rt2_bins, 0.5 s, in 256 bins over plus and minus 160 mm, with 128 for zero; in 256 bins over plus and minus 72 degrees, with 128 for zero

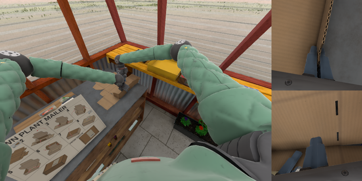R 856 -62 870, -26 -10 -96, 68 -72 -11, 0. L 746 -61 832, 25 -29 -93, -75 -67 1, 2. Base. Head -13 47. Camera 145 -17 1488, 66 -15 -74, -22 -98 0

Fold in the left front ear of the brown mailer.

0 107 112 144 134 126 101 254 115 143 130 128 128 102 255 128 128 128 128 128
